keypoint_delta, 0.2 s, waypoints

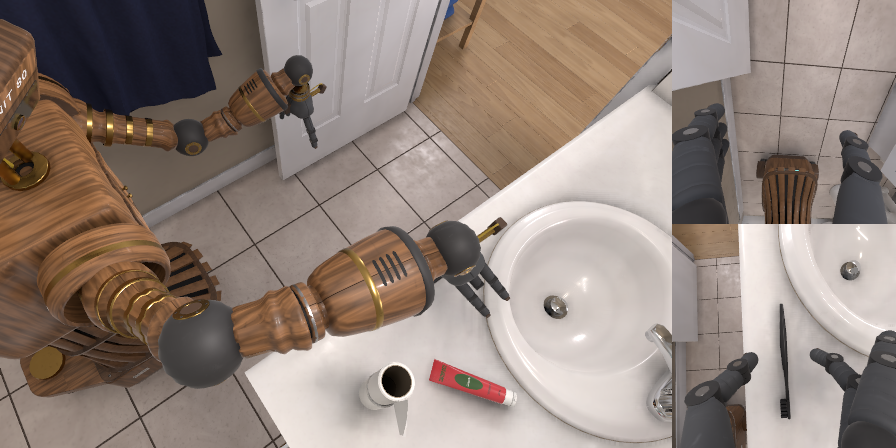R 268 731 279, 35 90 26, 59 0 -80, 60, tips 0 -40 145, 23 101 131, 0 38 147, -23 103 129. L -59 1046 841, 0 100 0, 59 0 -81, 126, tips 0 76 145, 23 -74 147, 0 -74 147, -23 -74 147. Camera 1654, 5 90 43, 100 -5 0

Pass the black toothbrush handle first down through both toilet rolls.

R501500498496499504502499497t500500500i500503497m500500500r500500500 L501500500
